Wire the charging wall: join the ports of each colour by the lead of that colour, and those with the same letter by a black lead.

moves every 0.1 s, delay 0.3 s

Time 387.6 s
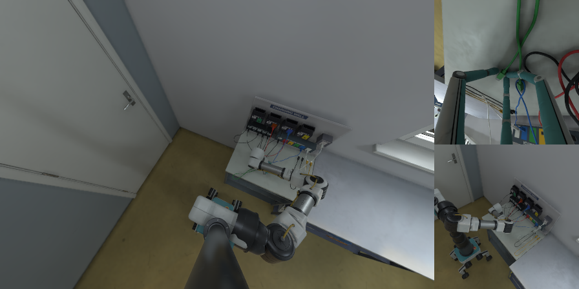C566 R611793328550586487526500597013t500473700i505503699m494503699e628689276

Rt500501500m507497499
Rt500519493i476486487m525487487
Rt500538484i456475470m546475469
Rt500543480i448471461m553471461
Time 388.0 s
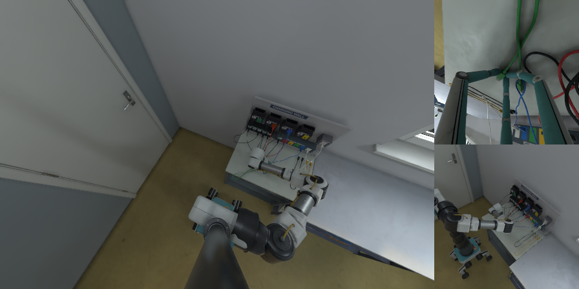C566 R611793328550586487526500597008t500479700i504502701m494502701e628689276

Rt500535485i456475470m545475469
Rt500533486
hold
hold
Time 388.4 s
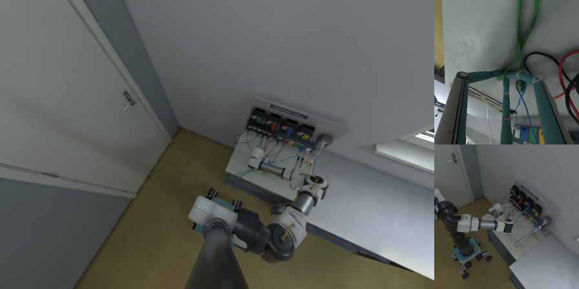C566 R611793328550586487526500597003t500483698i502502700m496502700e628689276

R499495500
R499488500
R499482500e505489499
R499480499e506488499
R499484500e505490499
hold
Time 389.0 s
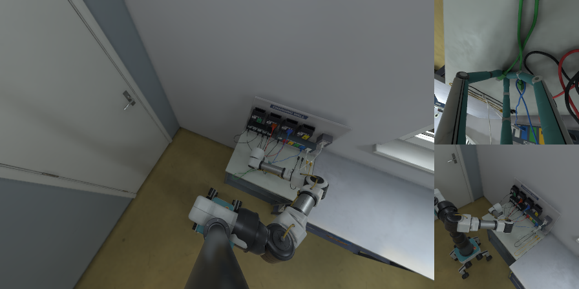C566 R611791328550586487526500597004t500483698i502502700m496502700e629688276

hold
hold
R498498499
hold
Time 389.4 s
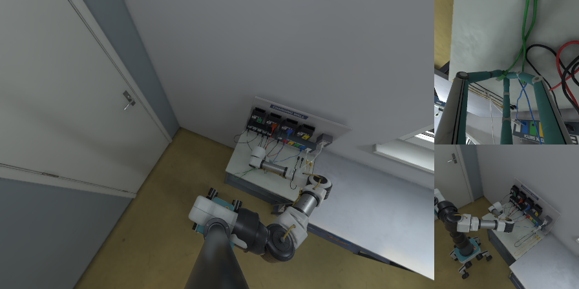C566 R611787328550586487525500597004t500483698i502502700m496502700e630686276

R498497499500499500500
R494489499500496500500
R489479498501491500500
R481467497501485499500
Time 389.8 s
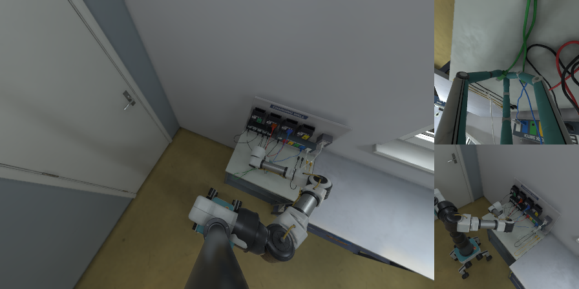C566 R611787328550586487526500597004t500483698i502502700m496502700e630686276

R477459495501481499500
R474453495501479499500e509476498
R473452496502478499500e508475499
R472454503502477499500e505475503
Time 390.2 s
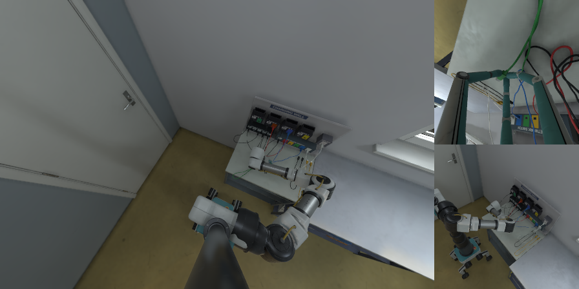C566 R607780328551585494514499599004t500483698i502502700m496502700e631683275

R472459510501477499500e501478507
R472464521501477499500e496480512
R472469529501477499500e493481515
R471471534501477499500e492481516
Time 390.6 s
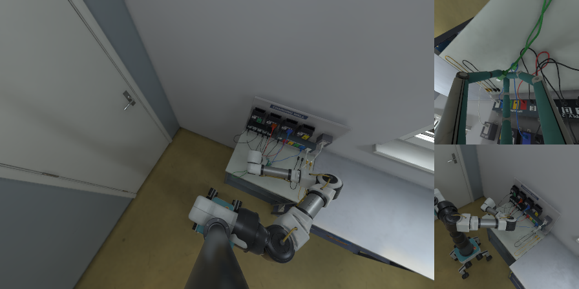C566 R597762329552585512484497599004t500483698i502502700m496502700e634673277

R472472535501477499500e491482515
R472472535502477499500e492480513
R473472535502477499500
R473473535502477499500
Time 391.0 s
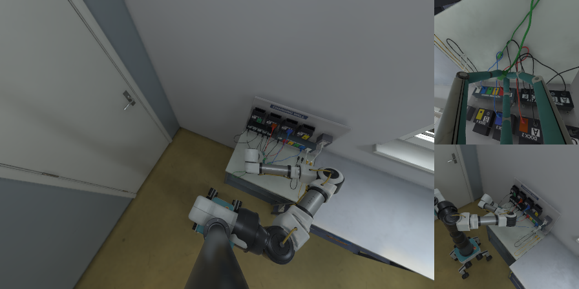C566 R587752341547584526457496590004t500483698i502502700m496502700e631667282

R474474536502477499500
R479477538502477499500
R485482540502477499500
R495489544502477500500e505486495
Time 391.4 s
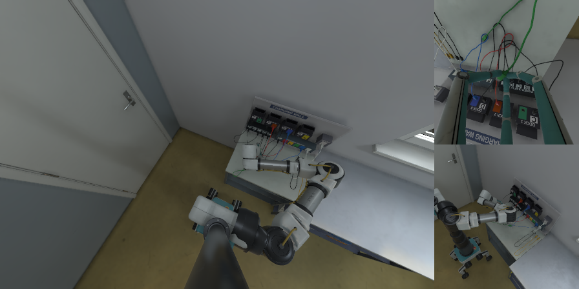C566 R578743354539583540435495575004t500483698i502502700m496502700e628661286

R503495546502477500500e508491491
R509499548502477500500t500535485i454473467m547473467e508493491
R511501549502477499500t500540482i450470462m552471461
R512505551502481499500t500544479i446468456m556468455
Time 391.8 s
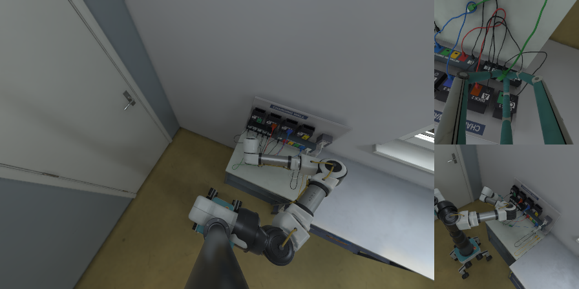C566 R574739368529582549419495558004t500483698i502502700m496502700e628657287

R513507550502485499500t500546477i444466453m558467452
R512509542501491500500
R509508531
R504505517t500542480i446467457m555468456
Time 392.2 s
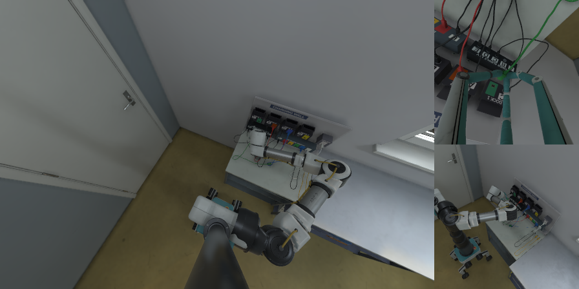C566 R578740388516581557406495534003t500484697i502503700m496502700e629655286

Rt500534485i454471466m548472465
Rt500531487i457473470m545474469
hold
hold
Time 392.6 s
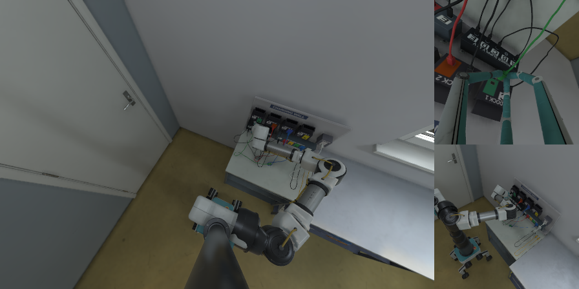C566 R581743395514581557405494530003t500484697i502503700m496502701e627657287

R505498511496499502500
R509497521492498504500e489485512
R511495527491498505500e486484515
R508496523493498504500
R506498517
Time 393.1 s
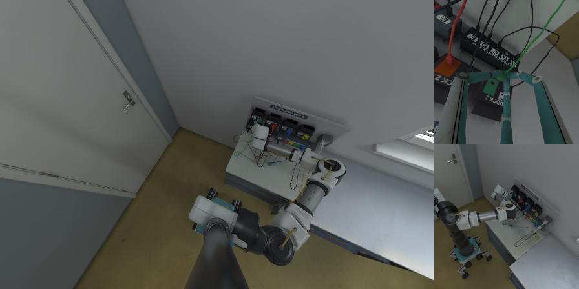C566 R581743396513581557405494530004t500484697i502503700m496502701e627657288

R505498512
R503498507
R501498504t500534486i454472467m547473467
Rt500538483i449469461m551470461
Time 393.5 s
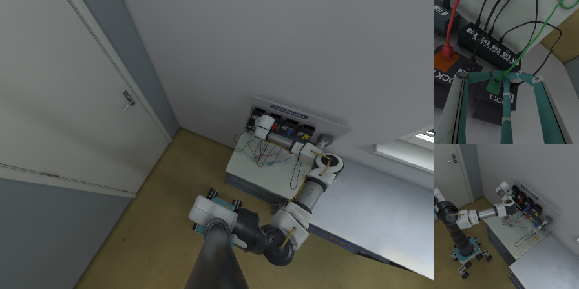C566 R585743404508587549405492529004t500484697i502503700m496502701e622652292

Rt500543480i445467456m556467455
Rt500545478i443466452m558466452
hold
R499500499t500544478
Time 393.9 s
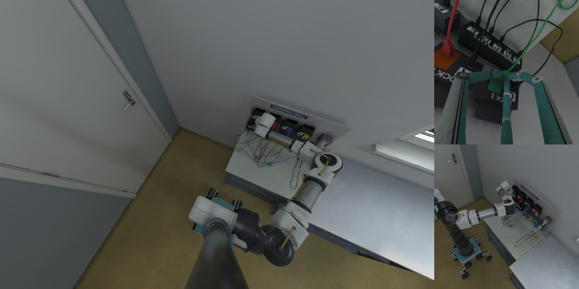C566 R585742406507587549405492529003t500484697i502503700m496502700e622652293

R495500492
R492500486m558466452
R490499481t500541481i447467457m555468456
R492498483t500534486i454471466m548472465
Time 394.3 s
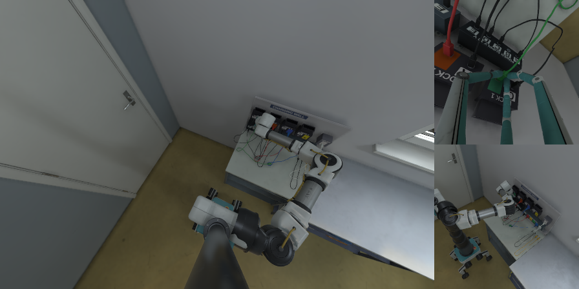C566 R585742406507587549405492529003t500485696i502503700m496503700e622652293

Rt500531488i457473470m545474469
R497499496
hold
hold
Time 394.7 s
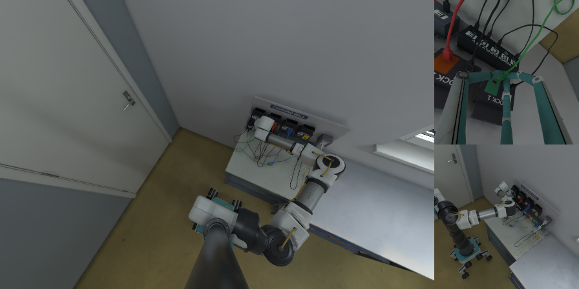C566 R583742400508587550405492529003t500484696i502503700m496503701e625653290

hold
hold
R500500506500501497500
R502500512501501494500
R503500515
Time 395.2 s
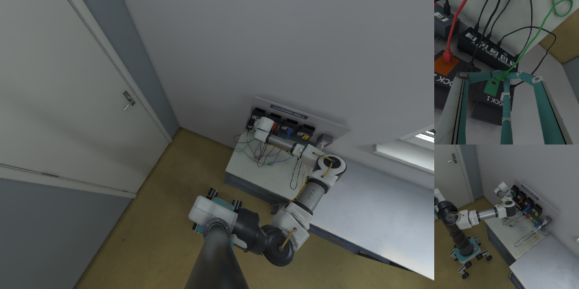C566 R582743399508587549405492529004t500484697i502503700m496502701e625653290

R504499513501501497500
R503499510
R503498508
hold
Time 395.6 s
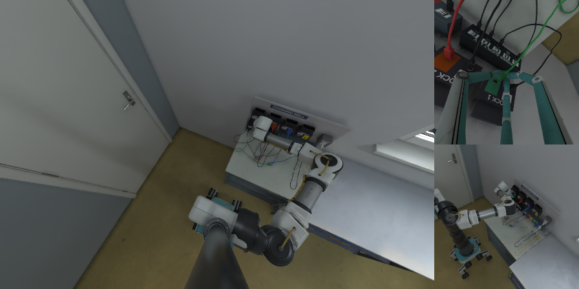C566 R584743403512586550404497529004t500484697i502503700m496502701e622653293

R501498504501500499500t500534486i454472467m547473467
Rt500538483i450469461m552470461
Rt500543480i445467456m556467455
Rt500544478i443466452m558466452
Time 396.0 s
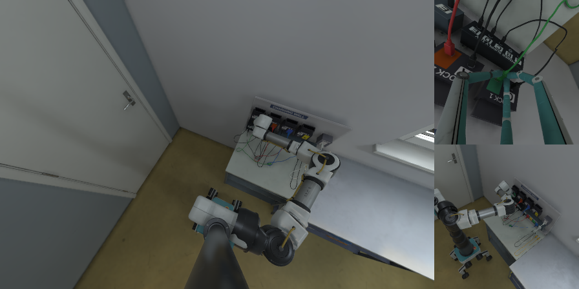C566 R585743405513586550405497530004t500484697i502503700m496503701e621653294

hold
R499499499e501496499
R495499492
R492499486
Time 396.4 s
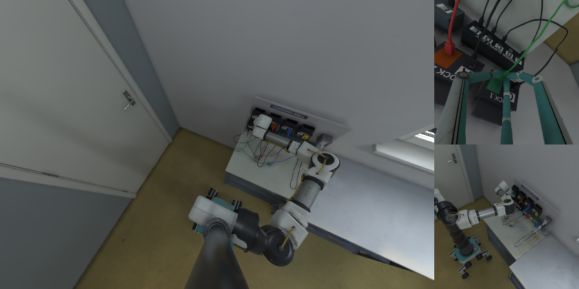C566 R585743406513585550405497530003t500484696i502503700m496503700e621654295

R490499481t500540481i447466456m556467455
R492498483t500534486i454471466m548472465
R495498490t500530488i457473470m545474469
Rt500531488
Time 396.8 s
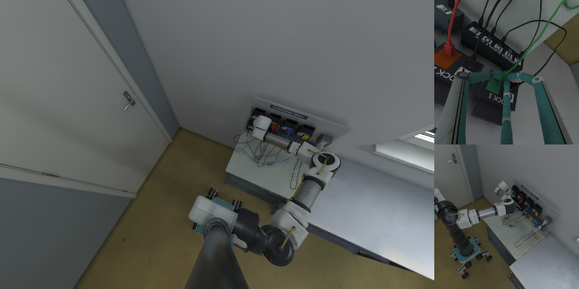C566 R583744402513585551405497530003t500485696i502504700m496503701e622653292

Ri457473470
hold
hold
R503499505500498504500
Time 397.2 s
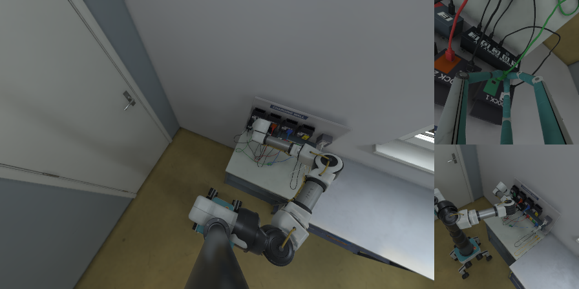C566 R582743399513585551405497530004t500484697i502503700m496503701e623653292

R507500511501496507500
R509501514
R507500513501498504500
R503498511
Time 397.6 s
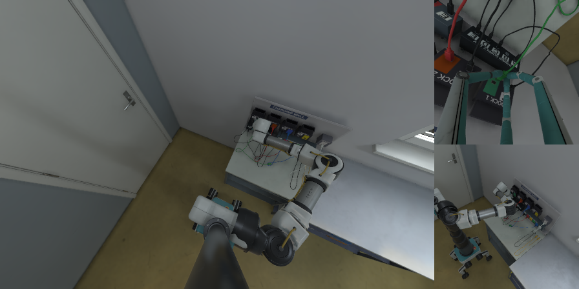C566 R583744401509586551404494528004t500484697i502503700m496503701e625653291

R502498509
R501498506t500534486i454472467m547472466
Rt500538483i450469461m552470461
Rt500542480i445467455m556467455
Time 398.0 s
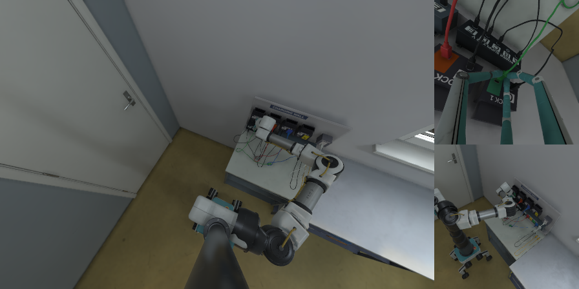C566 R585744404505586551404490526004t500484697i502503700m496503701e624654291

Rt500544478i443465452m557466452
hold
Rt500543479
hold
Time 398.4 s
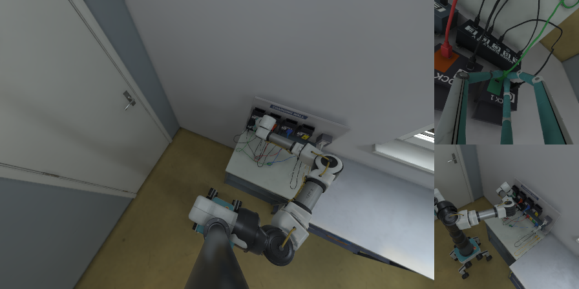C565 R585744406505586551404490527003t500485696i502503700m497503700e624655292

R500499503
R497499497
R493499489
R491499484
R490499481t500539482i447466457m555467456
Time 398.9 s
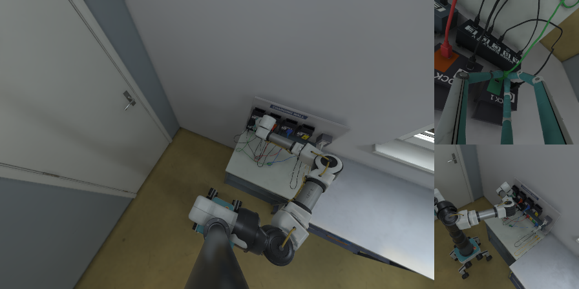C565 R585744406505586551404490527003t500486696i502504700m496504701e624655292

Rt500532487i455471467m548471466
R497499493t500529489i457472470m545473469
Rt500530489
R498499499
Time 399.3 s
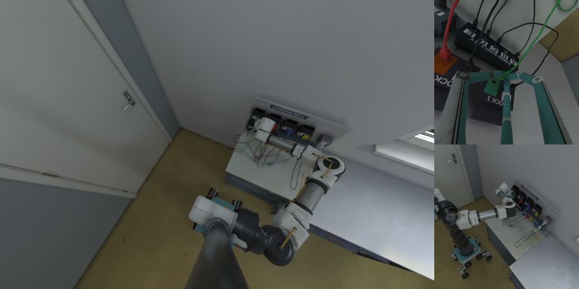C566 R583744400505585552404490526003t500485696i502504700m496503701e626655289

Rt500531488
hold
R500499504501500498500e496497505
R501498511501500495500e491496509
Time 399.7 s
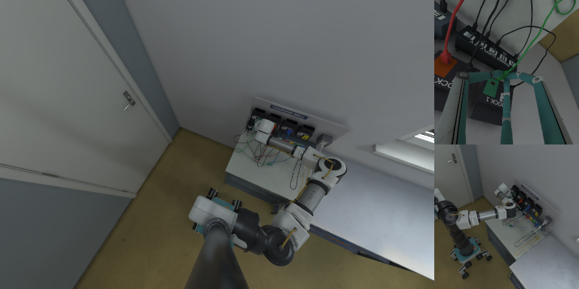C566 R582744399505585552404490526004t500484697i502503700m496503701e627655288

R503498515502500494500
R503497515501500496500
R503499512
R503499509
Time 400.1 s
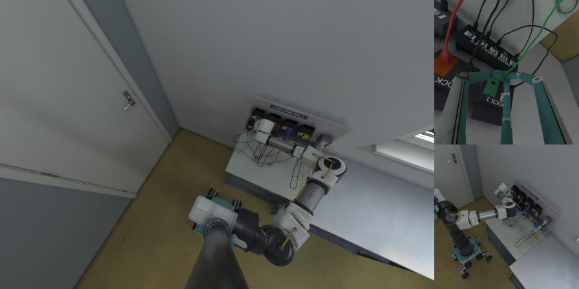C566 R583744401507585552404492526004t500484697i502503700m496503701e625654290

R502499507
R502498506t500536485i452470464m549471464
Rt500540482i447468458m554468458
Rt500544478i443465452m557466451
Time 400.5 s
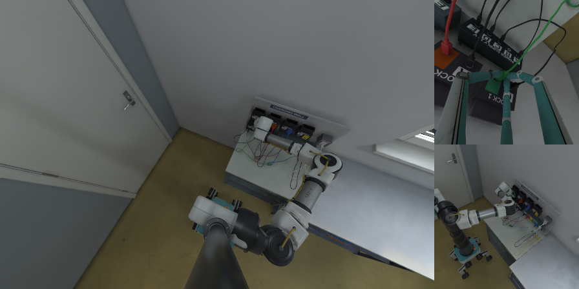C566 R584743405510584553404495526004t500484697i502503700m496503701e623654292

hold
Rt500543479
R500499503t500542480m557465452
R497499497
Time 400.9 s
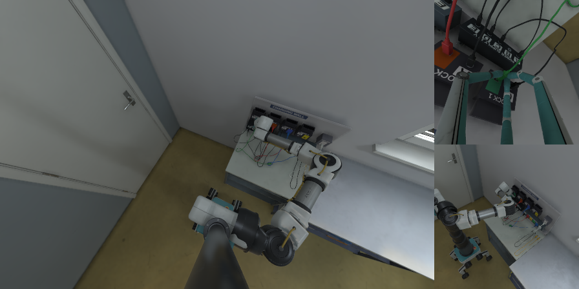C565 R585743406510585552404495526003t500486696i502504700m497504700e623654294

R494499490
R492499484
R491498481t500539482i447466457m555467456
R494498486t500532488i454470467m547471466
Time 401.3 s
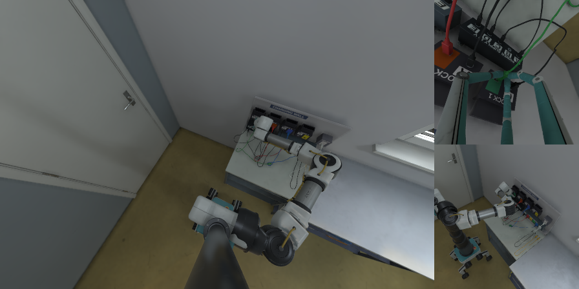C566 R584743405510584553404495527003t500486695i502504700m496504701e623654292

R496498493t500529489i457472470m545473469
hold
Rt500531488
hold
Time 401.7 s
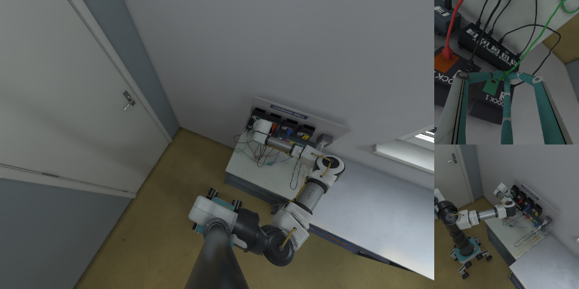C566 R582743400510584553404495526003t500485696i502504700m496504701e625654290

hold
R501498503
R505497509500501502500
R507497512
R507497512
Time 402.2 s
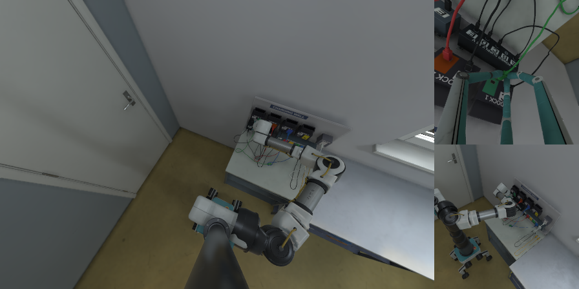C566 R582743399510584553404495526004t500485696i502504700m496503701e625654290

R504498510
R503498509501500500500
R501499506
R501499503
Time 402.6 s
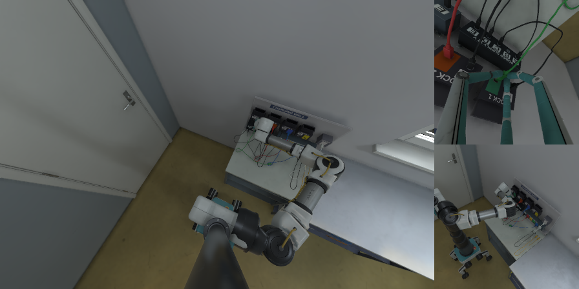C566 R584743403509584553404493527004t500485696i502504700m496503701e625654290

Rt500533487i454471467m547472467
Rt500537483i450468461m552469460
Rt500542480i445466455m556467454
Rt500543479i443465452m558466452
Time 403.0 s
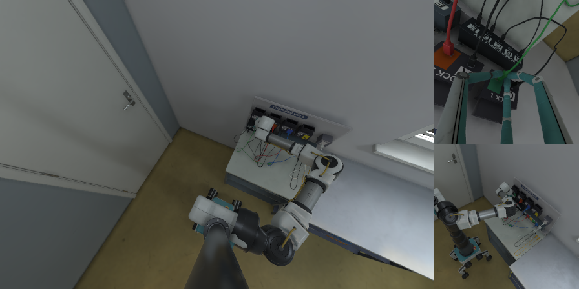C566 R585743405508584553404492527004t500485696i502504700m496503701e624655291

hold
R501499502502500503500e504500496
R502498502503500505500
R503498502504500507500
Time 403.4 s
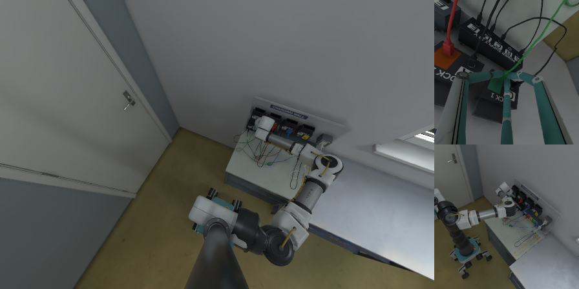C566 R585743405508584553404492527003t500485696i502504700m496503701e624655291

R502498501504500507500
hold
R501499502
Rm558465451
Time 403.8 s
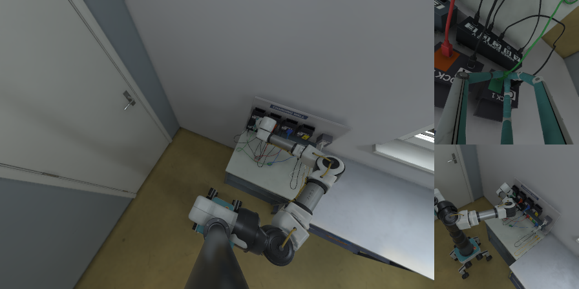C566 R585743406504583555405487527003t500486696i502504700m496504701e626655290

hold
hold
R500499501500500499500
R501499502499500498500
